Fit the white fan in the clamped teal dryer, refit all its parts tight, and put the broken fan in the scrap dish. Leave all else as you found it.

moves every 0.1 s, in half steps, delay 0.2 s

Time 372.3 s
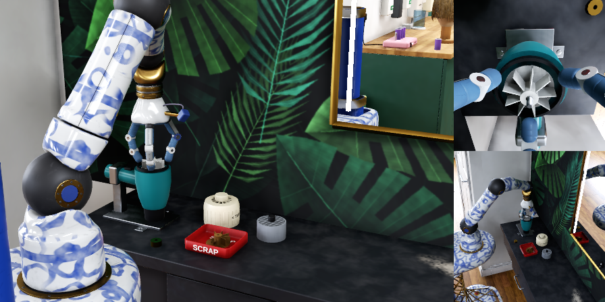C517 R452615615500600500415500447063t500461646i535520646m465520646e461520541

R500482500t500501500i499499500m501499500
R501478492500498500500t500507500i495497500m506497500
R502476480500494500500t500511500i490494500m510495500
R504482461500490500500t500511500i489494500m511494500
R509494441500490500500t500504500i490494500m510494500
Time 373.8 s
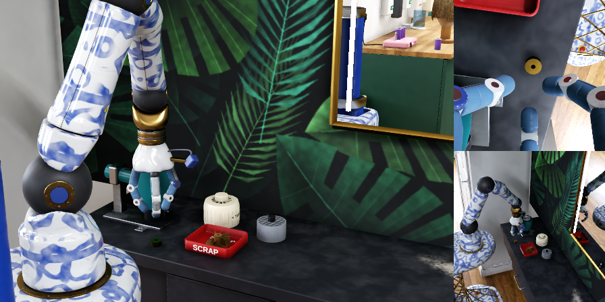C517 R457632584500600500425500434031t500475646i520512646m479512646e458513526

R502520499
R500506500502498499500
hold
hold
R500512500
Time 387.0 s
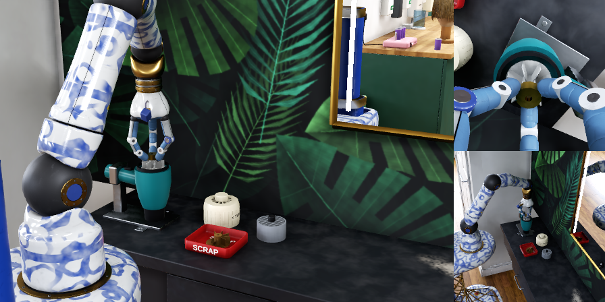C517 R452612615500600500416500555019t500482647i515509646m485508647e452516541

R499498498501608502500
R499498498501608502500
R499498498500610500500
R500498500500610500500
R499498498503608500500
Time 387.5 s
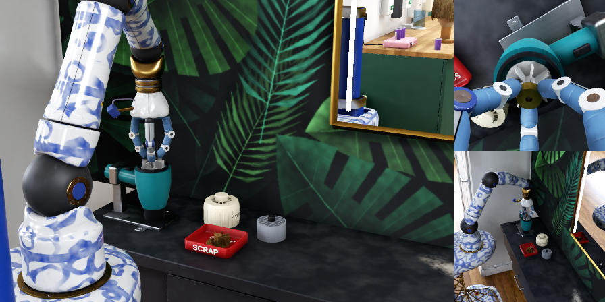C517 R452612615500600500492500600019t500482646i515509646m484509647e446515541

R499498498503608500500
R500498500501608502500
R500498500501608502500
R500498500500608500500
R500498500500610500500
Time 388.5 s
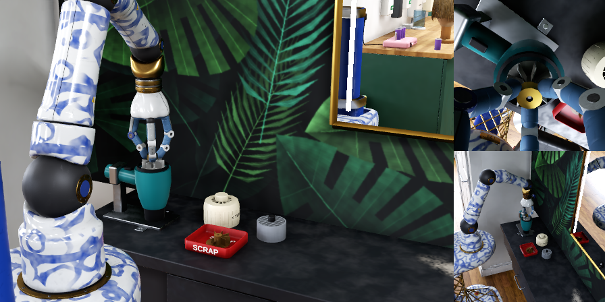C517 R452612615500600500589500454019t500482647i515509647m485509646e439514543

R500498500502592499500
R502498499500570500500t500508497i490493495m511493495
R502498499500544500500t500503499i496498498m504498498
R500498500500522500500t500499500i501500500m500501500
Ri501501500m499501500
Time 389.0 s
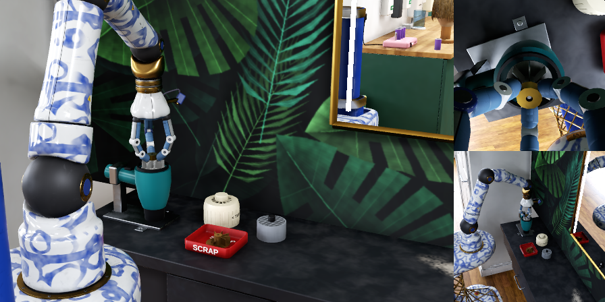C517 R452612615500600500522500402019t500482647i515509647m485509646e436514543

Rt500498500i501501500m498501500
Rt500498499i502501499
Rt500496499i503502499m497501499
Rt500497500
R500500500500496500500i502501500m498501500
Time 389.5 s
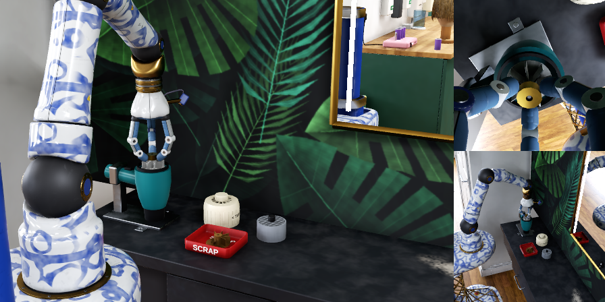C517 R452612615500600500512500401025t500479647i518511647m483511647e435514543

R499500498500472500500
R499500498500446500500
R502500499500420500500
R500500500500402500500
R500500500499396498500
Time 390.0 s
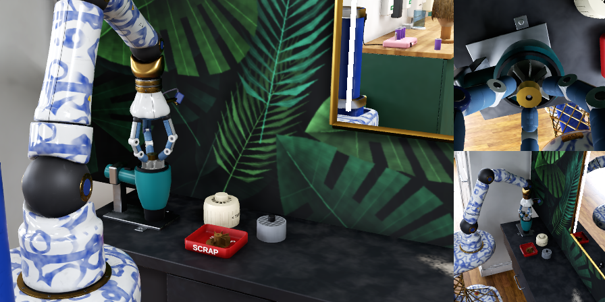C517 R452612615500600500532500405030t500477647i520512646m480512647e436514543

R500498500499394498500
R500500500499394498500
R502500499500394500500
R500500500498394501500e522502498
R500498500497394500500
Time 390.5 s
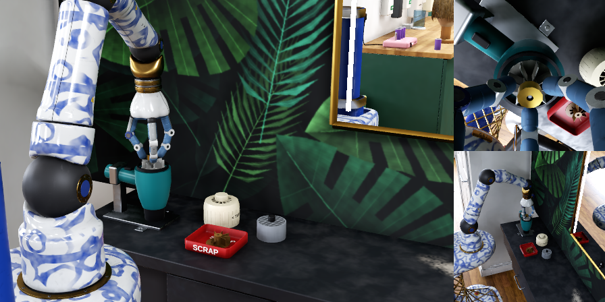C517 R452612615501600500598500480030t500477647i520512646m480512647e439514542

R501500502499394498500
R500500500500394500500
R500500500498394501500
R500498500499394498500
R500498500499394498500
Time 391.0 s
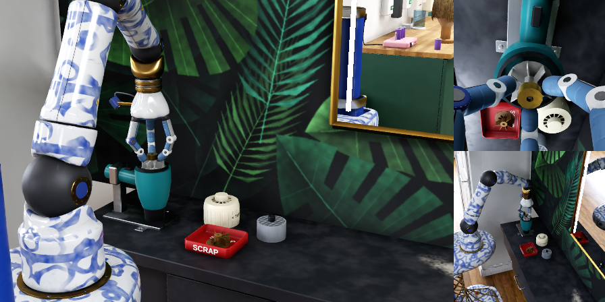C517 R452612615500600500571500571030t500477647i520512646m480512647e443514542

R499500498499394498500
R500500500497394500500
R500500500497392500500
R500500500498394501500e526504497
R500500500500394500500
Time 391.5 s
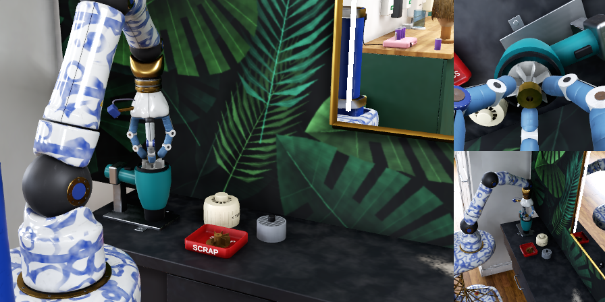C517 R452612615500600500479500598030t500477647i520512646m480512647e447515541

R500500500500394500500
R498500501499394498500
R500500500499394498500
R500500500499394498500
R500500500497402500500e529510497
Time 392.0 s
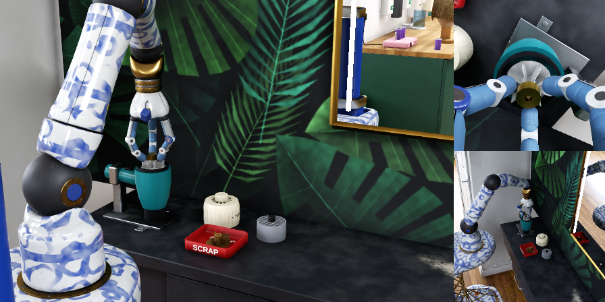C517 R452612615500600500411500546030t500477647i520512646m480512647e452516540

R500500500497416500500t500504500i498499500m502498500
R500500500500444500500t500506500i496498500m504497500
R499500498500468500500m504497500
Rt500506500i496497500m505497500
R500500500t500501499i496497500m505497500
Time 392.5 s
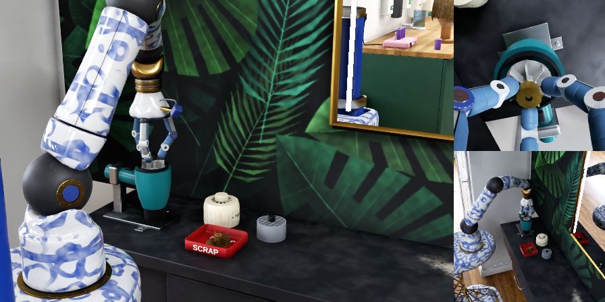C517 R452612615500600500405500468026t500480647i519511646m482511647e458518540

R500500500500500500500t500500499i496497500m501500499
Rt500506497i496497498m506497497
R500500500500504500500t500511496i491495495m510494494
R500500500501528502500t500513495i489494493m513493493
R500498500501554502500t500510496i491495495m510494495
R499498498500580500500
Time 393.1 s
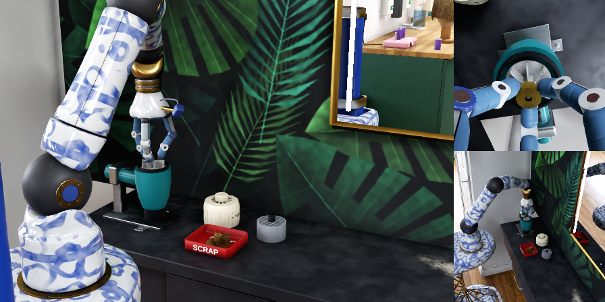C517 R452612615500600500407500463020t500482647i515509647m484509647e459518540

R499498498500600500500m510493495
R499498498502608499500t500511496i489494495m512492494
R499498498503610500500t500512495i488493493m513491493
R499498498501610502500i487493493m514490492
R499498498501608502500
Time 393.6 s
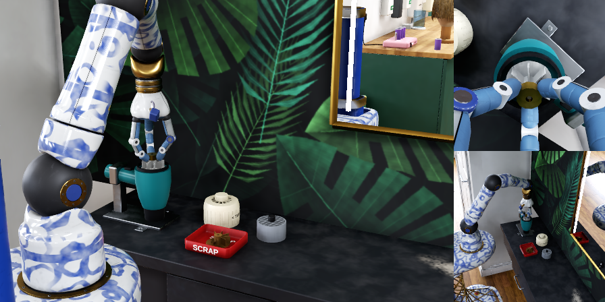C517 R452612615500600500404500527019t500482647i515509646m485509647e453516541

R497498500500608500500
R497498500500608500500
R497498500501610502500
R497498500503610500500
R499498498503608500500
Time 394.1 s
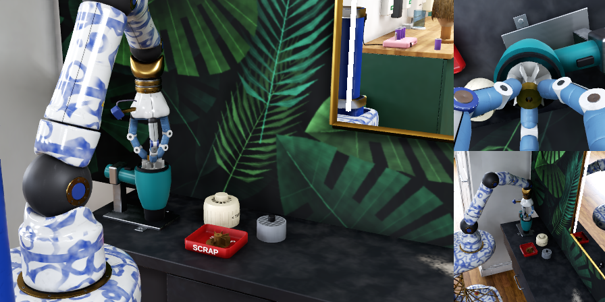C517 R452612615500600499482501598018t500483647i514509646m484509647e447515541

R499498498501608502500
R498498501501608502500
R498498501500610500500
R500498500502608499500e491500502
R500498500503608500500
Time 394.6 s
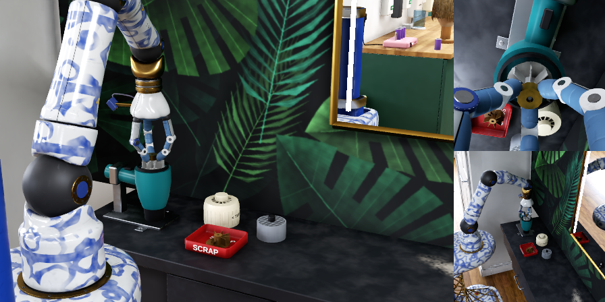C517 R452612615500600500574500567018t500483647i514510646m484509647e442514542

R500498500503610500500
R500498500501610502500
R500498500501608502500
R500498500500608500500
R500498500500610500500
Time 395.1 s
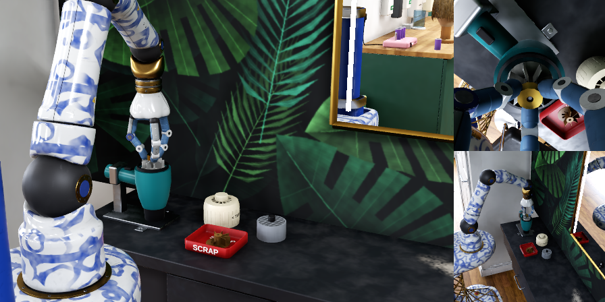C517 R452612615500600500596500472018t500483647i515510646m485509647e439514543

R500498500502606499500
R499498498502590499500
R499498498500572500500t500508496i490494494m510492494
R500498500500544500500t500503499i496498499m503497499
R500498500500520500500t500499500i500501500m499500500
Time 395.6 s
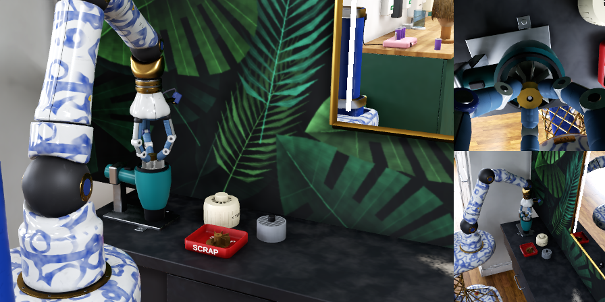C517 R452612615500600500533500406018t500483647i515509646m485509647e436514543

Rt500499500i501501500m499501500
R500500500500502500500t500498500i501501500m498501500
Rt500498499i501501499m498501499
Rt500496500i503502500m496502500
Rt500497500m497501500
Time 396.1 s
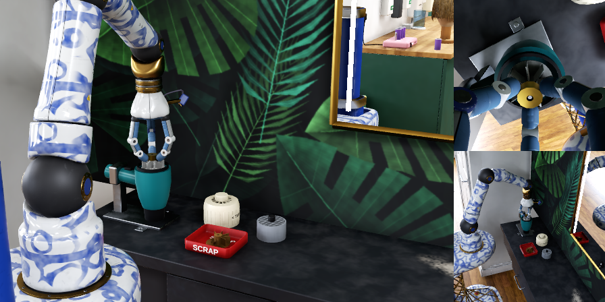C517 R452612616500600500512500401023t500481647i517510647m483511647e435514544

R502500499500496500500i502501500
R502500499500472500500
R500498500500446500500
R500498500500420500500
R500500500499402498500
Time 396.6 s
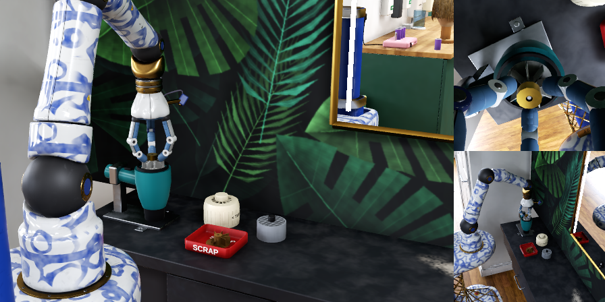C517 R452612615500600500520500402029t500477647i520512647m480512647e435514544

R500500500499394498500
R500500500500394500500
R500500500498394501500
R500500500499394498500e520500496
R500500500499394498500
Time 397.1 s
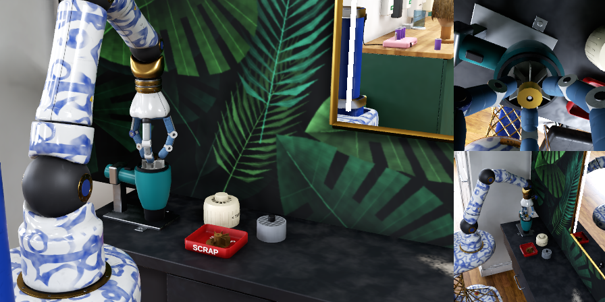C517 R452612615500600500588500452029t500477647i520512646m480512647e438514543

R502498499500394500500
R500498500498394501500
R500500500497394500500
R500500500499394498500
R499500498500394500500
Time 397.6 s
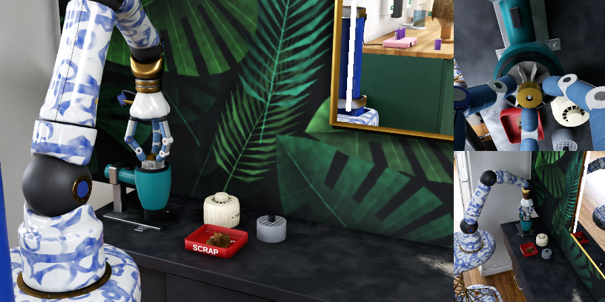C517 R452612615500600500588500547029t500477647i520512646m480512647e442514542

R499500498498394501500
R500500500497394500500
R501500502499392498500
R500500500499392498500
R499500498499394498500e523506497
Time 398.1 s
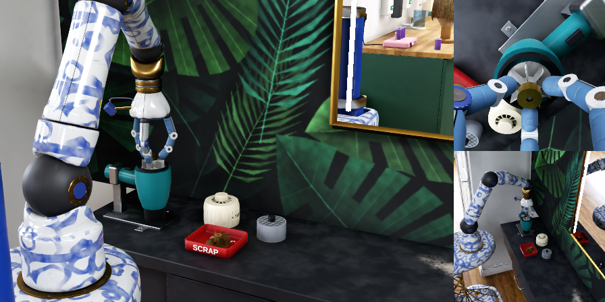C517 R452612615500600500519500598029t500477647i520512646m480512647e446515541

R500498500500394500500
R500498500498394501500
R500500500497394500500
R500500500499394498500
R500500500500394500500
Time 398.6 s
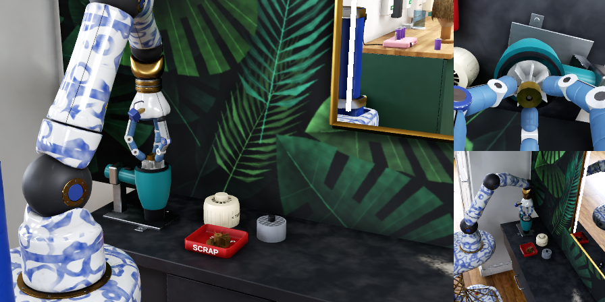C517 R452612615500600500422500562029t500477647i520512646m480512647e452516541

R500500500500402500500
R500500500499416498500t500504500i498498500m503498500
R499500498499444498500t500506500i496497500m505497500
R500500500500468500500t500506500
Rt500501499i496498500m505497500
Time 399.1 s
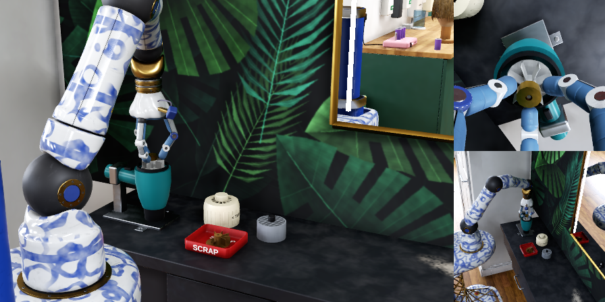C517 R452612615500600500402500483029t500477647i520512646m480512647e457518540

Ri496498500m501499499
R499500498500500500500t500506497i495497498m506496497
R500500500t500511496i491494495m510494494
R500500500500504500500t500512496m511494495
R500500500500528500500t500510496
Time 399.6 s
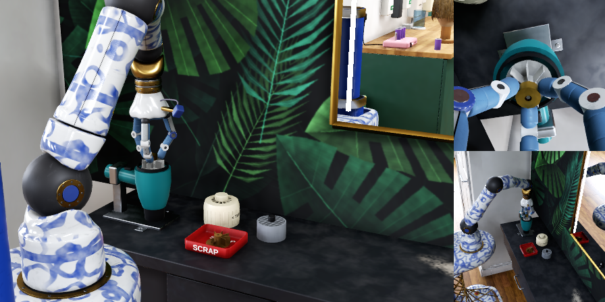C517 R452612615500600500408500462021t500481647i516509647m484509647e458518540

R499498498500554500500
R499498498500580500500m509493495
R500500500501596502500t500510496i491495495m510492494
R500498500501604502500t500511495i489495494m511491493
R499498498501606502500t500512495i487494493m512490493
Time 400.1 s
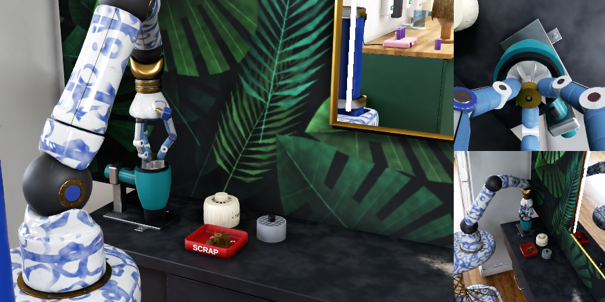C517 R452612615500600500400500507020t500482647i516508646m485510647e455517540

R497498500500606500500t500513495i487493493m513490492
R500498500502604499500e486496501
R500498500503604500500t500512495
R500498500501604502500m513490492
R500498500501606502500
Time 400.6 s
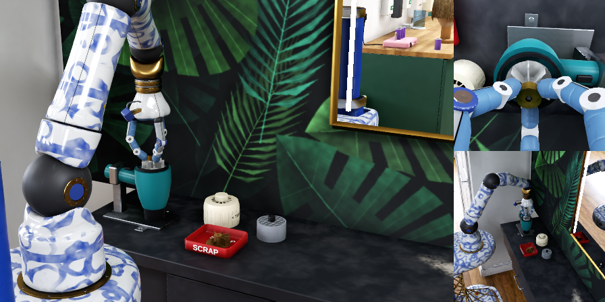C517 R452612615500600500450500586019t500482647i515509646m485510647e450516541

R500498500501606502500
R500498500501606502500
R500498500500606500500
R500498500502604499500
R500498500503604500500
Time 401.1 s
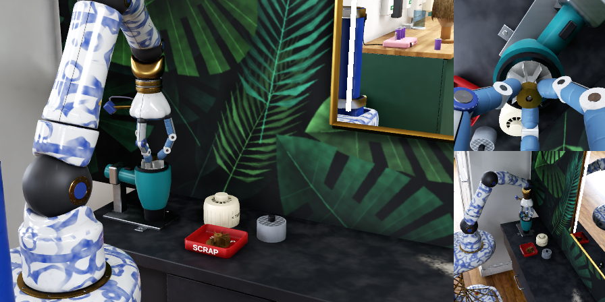C517 R452612615500600500544500590019t500482647i515509646m485510647e445515542

R500500500503606500500
R500500500501606502500
R500498500500606500500m513489492
R500498500502606499500
R500500500502604499500
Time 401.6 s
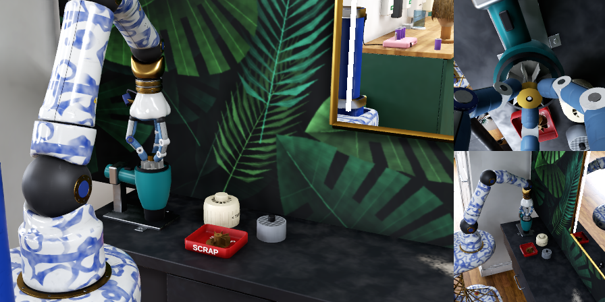C517 R452612615499600500599501514019t500483647i515509646m485510646e441514543

R502500499503604500500
R502498499501606502500t500510496i488495494m510489494
R502498499500604500500t500508496i490497495m507490495
R500500500500592500500i489499495
R500500500502580499500t500509496i488500495m507489495
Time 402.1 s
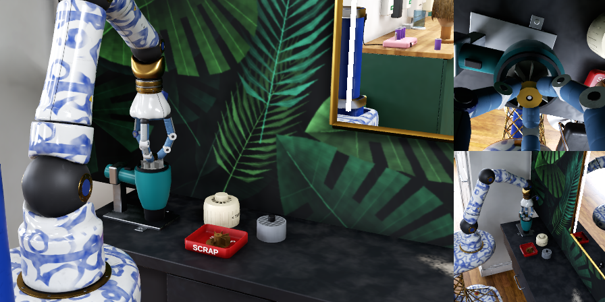C517 R452612615499600500567500426019t500482647i517507646m486510646e437514543

R502498499502564499500t500510495i485500494m508487494
R502498499500548500500t500511495i483500493m508486493
R502500499500526500500t500512495i483499493m509486493
hold
R502498499i483500493m509485493
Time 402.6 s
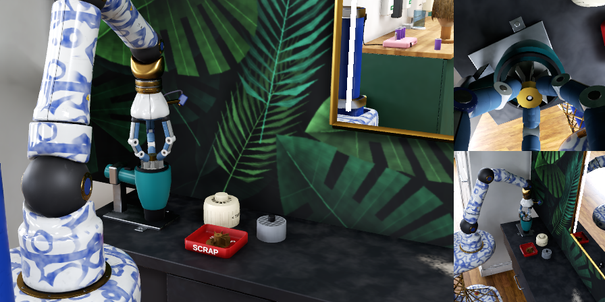C517 R452612615500600500514500401019t500483647i517506646m486510646e435514544

hold
Rt500509496i487500495m507488495
Rt500503499i496500499m503496499
Rt500499500i501500500m500501500
Rt500499500i502500500m499501500
Rt500498500i502501500
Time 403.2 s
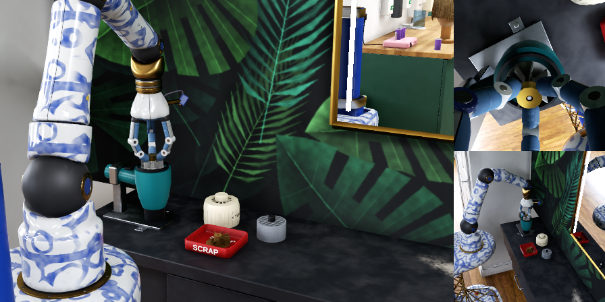C517 R452612615500600500513500401019t500482647i517507646m486510646e434514544

Rt500498499i502501499m498501499
Rt500497499i503502500m497502499
Ri501501500
R500498500500498500500t500498500i501501500m497501500
R500496500500484500500i500502500m498499500
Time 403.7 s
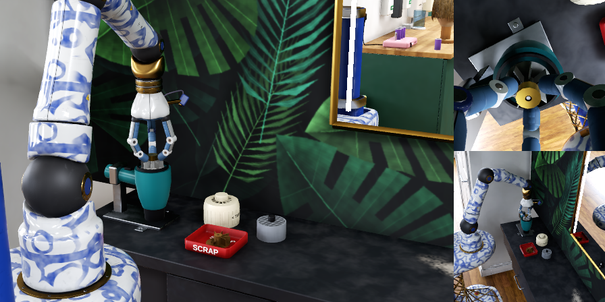C517 R452612615500600500512500401027t500478647i520508646m483513646e434514544

R500494500500468500500i500503501m498499501
R500490500500462500500
R502484499500462500500t500497500i503503501m496501501e512498493
R505478496500466500500t500491500i507505500m492504500
R512476496500470500500t500486500i512508500m488506500
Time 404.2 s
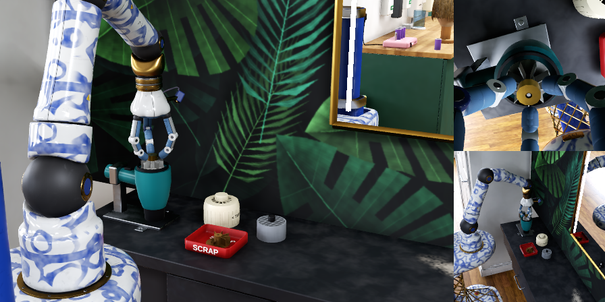C517 R452611615500600500531500405030t500477647i520511646m480512646e435514543

R526478491499470498500t500483500i515509500m485508500
R547484485497472500500t500484500i515509500m485508500
R569494480498472501500
R582504474500472500500
R590514471500472500500
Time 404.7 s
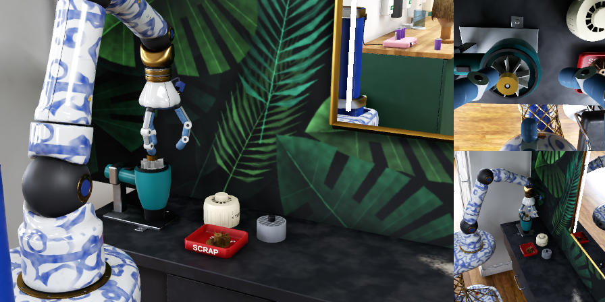C517 R460605613500600500559500419069t500456647i537521647m463521647e438513540

R594520470499472498500
R598526472499470498500
R595530471499470498500
R593534471500472500500
R591538472500472500500
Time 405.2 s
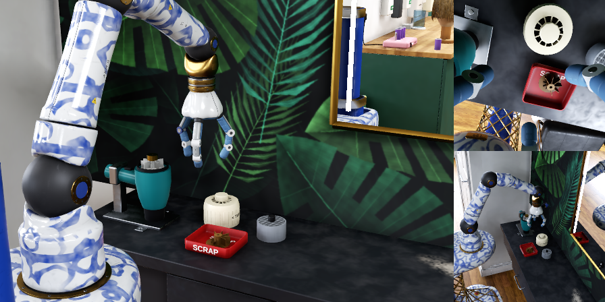C517 R485610606500600500579500438077t500453647i540523647m459523647e446515541

R590544471499472498500
R587546473500472497500
R579548474502470499500
R570548479500470500500
R556548483499472498500
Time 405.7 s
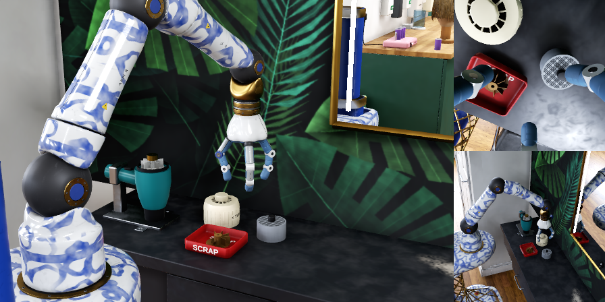C517 R509622598500600500592500461077t500453647i541523647m459523647e459521544

R541546487500472497500
R524536491500472497500
R512526496500474500500e523512497
R503514500500484500500
hold
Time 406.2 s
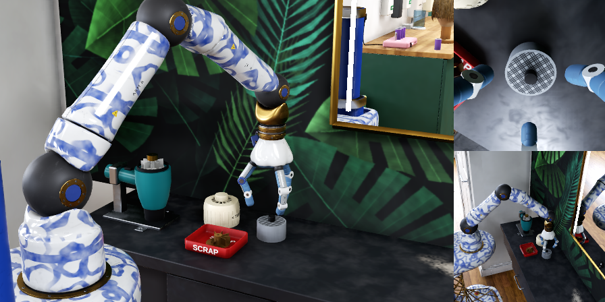C517 R520633595500600500599500487077t500453647i541523647m459523647e470528546

hold
R500500500500500500500
R500502500
R500516500
R498532501
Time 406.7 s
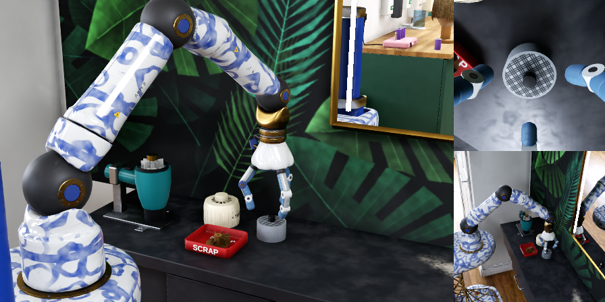C517 R521635595500600500600500492077t500453647i541523647m459523647e472528546

R501538502
R501536502
R500534500
R500530500t500503500i498499500m503499500
R500524500t500505500i496498500m504498500
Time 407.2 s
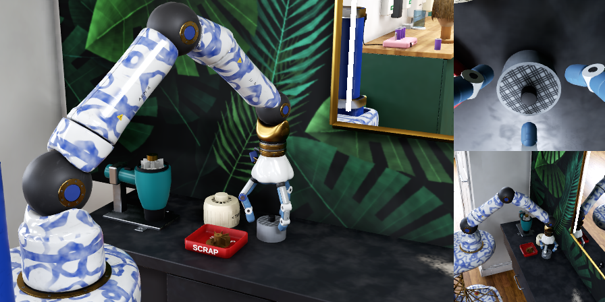C517 R521643595500600500600500492077t500453647i541523647m459523647e474532548

R500518500t500505500m504498500
Rt500505500i496497500m504498500
Rt500505500i496497500m504498500
Rt500505500i496497500m504497500
Rt500505500i495498500m504497500
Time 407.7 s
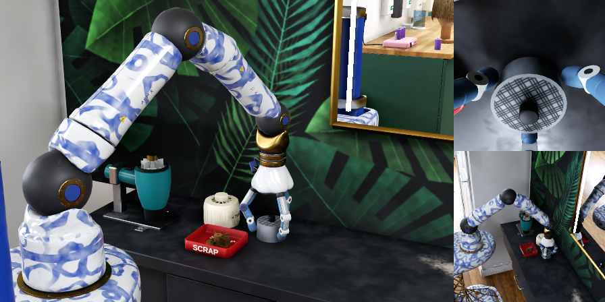C517 R521648595500600500600500492067t500459647i537521647m464521647e476534550

Rt500501500i499500500m504497500
Rt500504499i495497499m505497499
Rt500508498i490494497m511494497
R500496500t500512496i485491495m515492495
R497488500500496500500t500512497
R494476502500484500500
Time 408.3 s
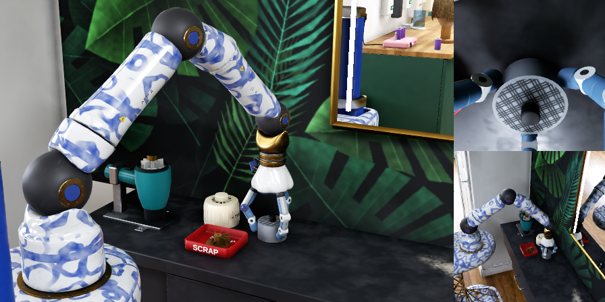C517 R521648595500600500600500492060t500463647i534519646m467519647e476534550

R490464503500470500500
R477454506500462500500
R460444512500460500500
R444436517500462500500
R431432520498462501500
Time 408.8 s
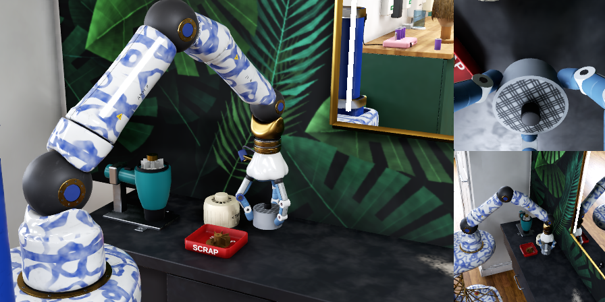C517 R517639596500600500599500515059t500463646i534519646m467519646e473530547

R422432522498462501500
R419434524498462501500
R416438527498462501500
R415440528498462501500
R413442527498462501500
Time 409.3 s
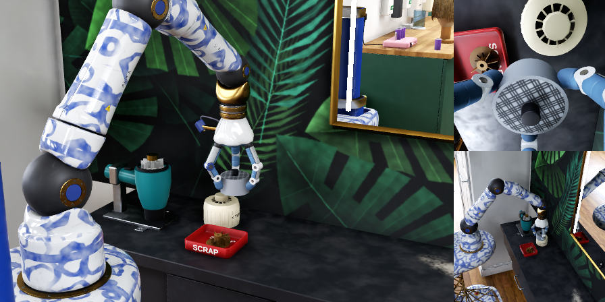C517 R499623601500600500589500545059t500463646i534519646m467519646e461520541

R412444525500462500500
R411448526501462502500
R409452528500462503500
R410458529498462501500
R413468527498462501500
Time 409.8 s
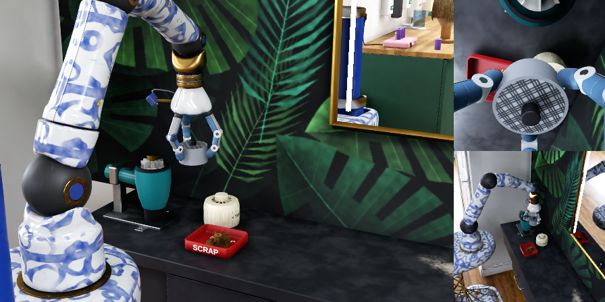C517 R473606609500600500565499576059t500463646i534519646m467519646e449514537

R425480522500462500500e491500502
R438494519500462500500
R462508513498462501500
R478518508498464501500
R491514502501478502500
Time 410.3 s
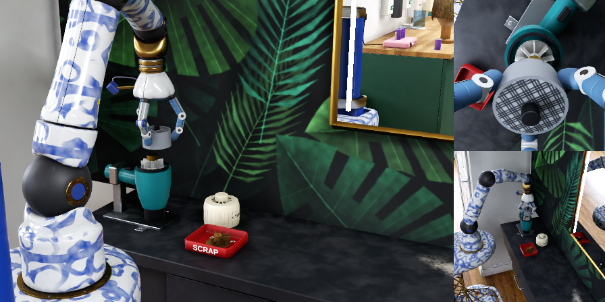C517 R454601615501600500533500594059t500463646i534519646m467519646e445513537

R497504500501492502500
R500500500
hold
R500502500
R499508498
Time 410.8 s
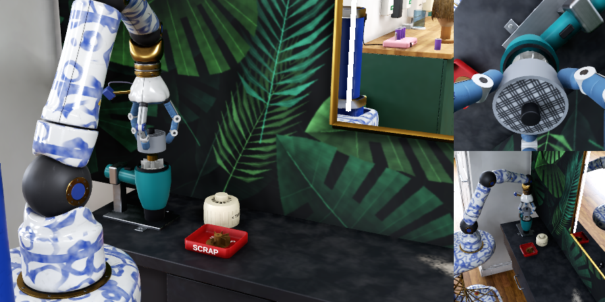C517 R452603615500600500520500598059t500463646i534519646m467519646e445513538

R497518497
R499524498
R500528500
R500526500
R500524500
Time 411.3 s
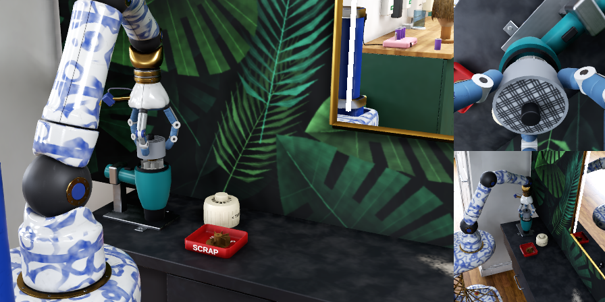C517 R451607615500600500521500598059t500463646i534519646m467519646e446514539

R500518497
R500514500
R500512500
R500510500
R500510500
